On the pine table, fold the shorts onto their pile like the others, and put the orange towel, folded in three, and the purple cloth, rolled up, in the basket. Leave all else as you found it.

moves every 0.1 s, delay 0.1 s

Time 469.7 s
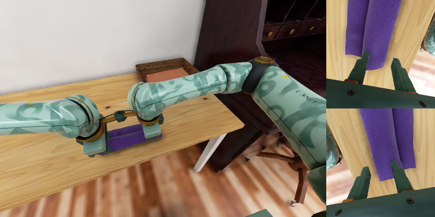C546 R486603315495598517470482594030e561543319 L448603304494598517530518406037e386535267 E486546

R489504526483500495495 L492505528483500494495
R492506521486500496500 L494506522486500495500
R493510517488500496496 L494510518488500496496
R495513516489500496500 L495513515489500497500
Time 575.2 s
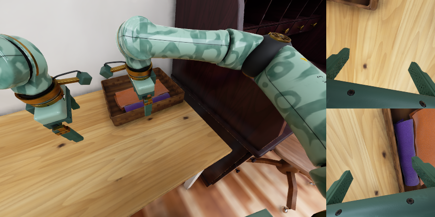C546 R481576331491598518458480588110e558530317 L431577308492598518542520412110e378528255 E486546

hold
E507499
E526496
E556492
E589486
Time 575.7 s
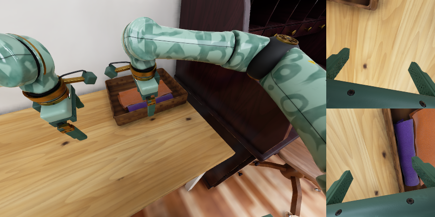C546 R486577332492598519462480590110e562530314 L435577311493598518538520409110e380528262 E489545

E619482
E641478
E653477
E654477
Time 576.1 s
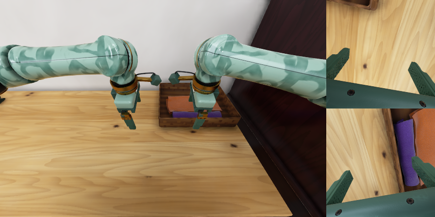C542 R537578325502598520510480597110e595531273 L482578331502598520490520402110e409529314 E517541

E644478
E624481
E595485
E560491
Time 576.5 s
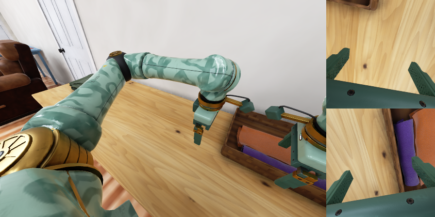C536 R584580287513598515563480575110e603533211 L542580322513598515437520425110e473531349 E551536

hold
hold
hold
hold
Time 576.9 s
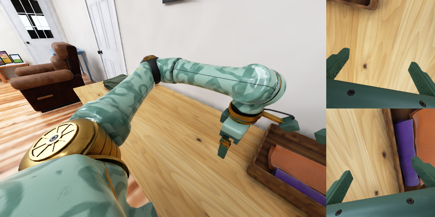C535 R592581274515598513574480565110e599534195 L556581315515598513426520435110e491532352 E560534

hold
hold
hold
hold
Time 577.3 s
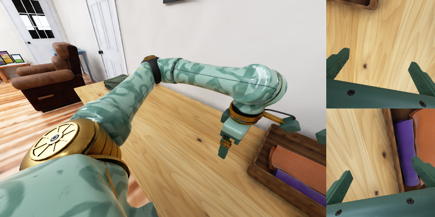C535 R592581273515598513574480564110e599534195 L556581315515598513426520436110e492532352 E560534

hold
hold
hold
hold
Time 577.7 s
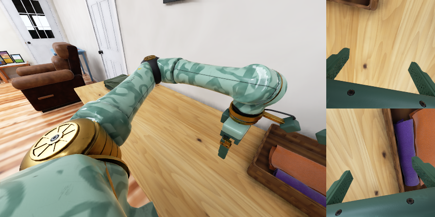C535 R592581273515598513574480564110e599534195 L556581315515598513426520436110e492532352 E560534

done
